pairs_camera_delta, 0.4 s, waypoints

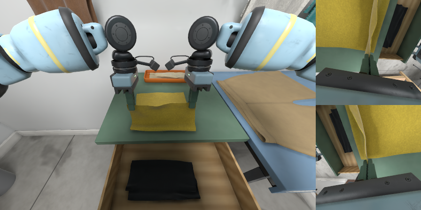R 121 -3 379, 1 86 51, -2 -51 86, 2. L -91 4 370, 1 85 52, 0 52 -85, 2. Base. Head 0 45. Camera 1153, 0 -71 -71

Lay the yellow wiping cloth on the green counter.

R: position x=+0 y=+0 z=+28 rotation rx=-8.4 ry=+0.0 rz=+0.0 grip=-2 | L: position x=+0 y=+0 z=+28 rotation rx=-8.2 ry=+0.0 rz=+0.0 grip=-2 | base forward=+0 left=+0 turn_left=+0.0 | head pan=-0.1 tilt=-0.2
